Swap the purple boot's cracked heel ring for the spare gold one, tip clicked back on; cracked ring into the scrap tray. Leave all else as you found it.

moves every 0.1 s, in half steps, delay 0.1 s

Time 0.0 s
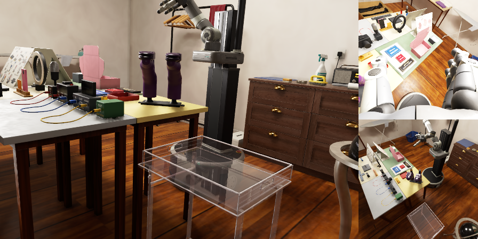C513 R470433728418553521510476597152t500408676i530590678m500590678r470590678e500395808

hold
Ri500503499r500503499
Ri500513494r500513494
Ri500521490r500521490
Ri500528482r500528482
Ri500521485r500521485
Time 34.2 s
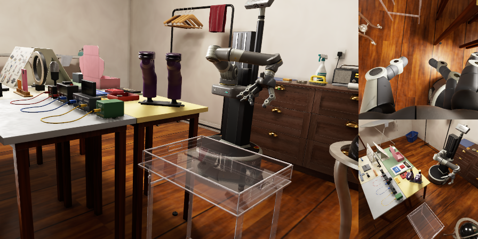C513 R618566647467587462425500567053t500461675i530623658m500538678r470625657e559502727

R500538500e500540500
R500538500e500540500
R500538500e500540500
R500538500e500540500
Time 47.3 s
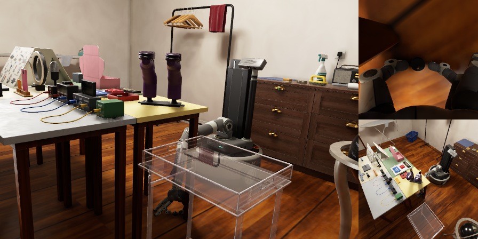C513 R507751650498600492402497482045t500465658i530625657m500533660r470625656e528647745

R500504500
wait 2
Rt500506501m500495500
R500502500
Rm500495500
Rt500504500m500495500
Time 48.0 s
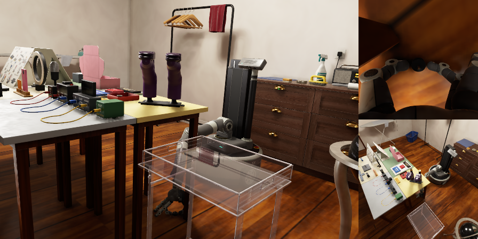C513 R508751650499600492402497482039t500468658i530625657m500530660r470625656e528647745

Rt500503500m500495500
Rt500503500m500495500
Rt500503500m500495500
R497502501t500500499i500499501m500498499r500499501
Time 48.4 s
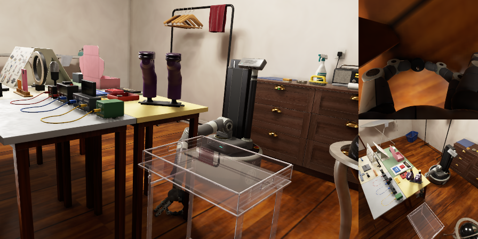C513 R508751650499600492402497482030t500471658i530625657m500525661r470625656e528647745

Rt500501499i500495505m500496498r500493506
Ri500493506
R498500499t500504499i500492507m500495498r500493506
R500492500i500492506r500492506
R500486500i500495504r500492506
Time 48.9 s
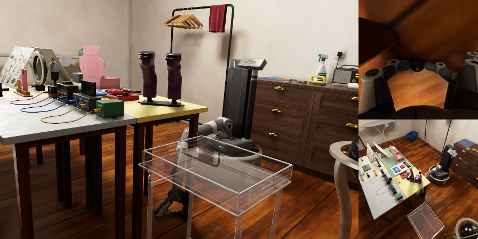C513 R507751650498600492402497482030t500471657i530616664m500524660r470618662e528647745

R500480500i500496503r500492506
R500482500i500496503r500492505
R500482500i500498501r500493505
R500480500e495494504
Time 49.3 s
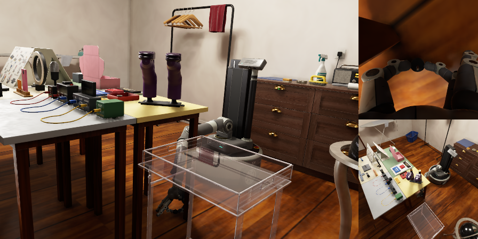C513 R507747650498600492402497482029t500471658i530610669m500524660r470607670e527644746

R500476500r500495503
R500476500i500497502r500499500
R500484500i500495503
Rr500499500
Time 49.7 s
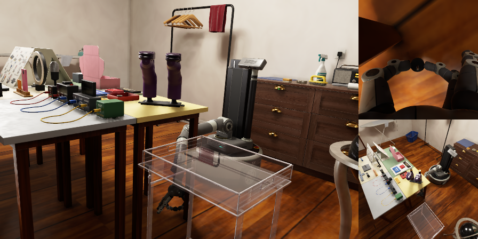C513 R507743650498600492402496482029t500471658i530609669m500524660r470604672e526642747

Rr500497501
Ri500497501r500496502
Ri500503498r500504498
Rr500504498
Rr500504498
Ri500504497r500504498
Ri500504497r500504498
Rr500504497
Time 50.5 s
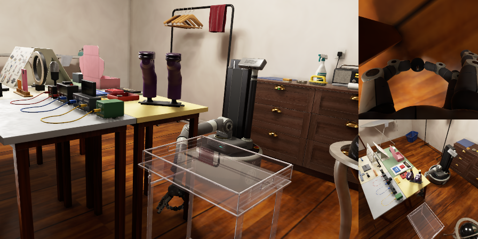C513 R507743650498600492402497482029t500471658i530608669m500524660r470606671e526642747

Ri500504497r500504497
Ri500504497r500504497
hold
hold
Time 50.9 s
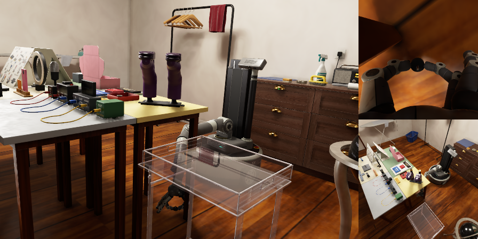C513 R507743650498600492402497482029t500471658i530614665m500524660r470612667e526642747

R491492500496504500500
R483486502488506500500
R480490512477508501500
R482498524470510501500
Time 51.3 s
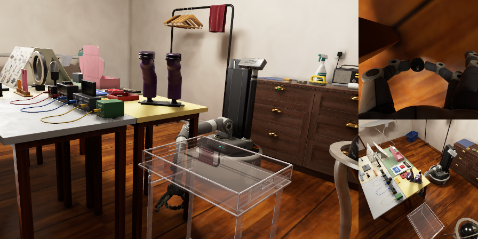C513 R505741650497599486401495486029t500471658i530615665m500524660r470613666e521640754

R490498535465510501500
R504494543463508500500e442502621
R510496549463508500500
R511498550465508501500
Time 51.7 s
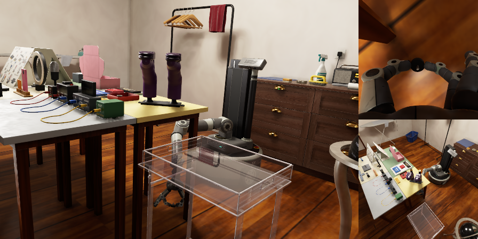C513 R504740657494592461401491495029t500471658i530615665m500524660r470613666e508640779

R512498548465508501500
R514500544467508502500e483544609
R513502539471506502500
R510506531476506503500
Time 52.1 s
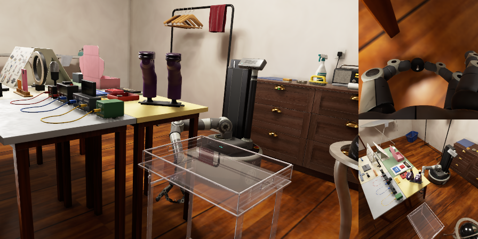C513 R506739666490581442401489502029t500471658i530615664m500524660r470613666e505644797

R505518523483504502500
R505528516487502502500
R502526508493502501500
R501520503
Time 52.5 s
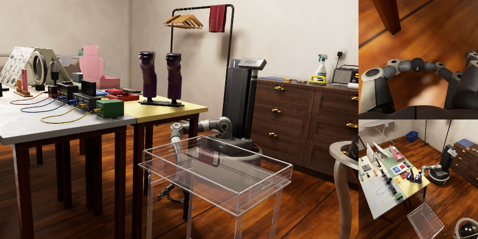C513 R508743671487571431401488507029t500471658i530615664m500524660r470613666e506660811

R499510502
hold
R500500500
hold
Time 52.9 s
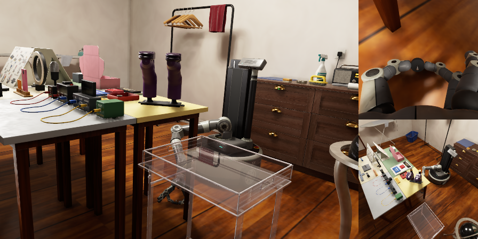C513 R508745672486571431401488507029t500471658i530615664m500524660r470613666e506661811

R500502500
R500512500499500502500
R499520502
R499518502
R499512502
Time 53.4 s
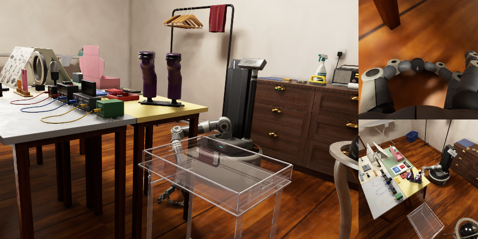C513 R508748672486570430401488507029t500471658i530615664m500524660r470613666e507664812

R500508504
R500504509i500504497r500504497
R500504512504500497500
R501504514509500496500
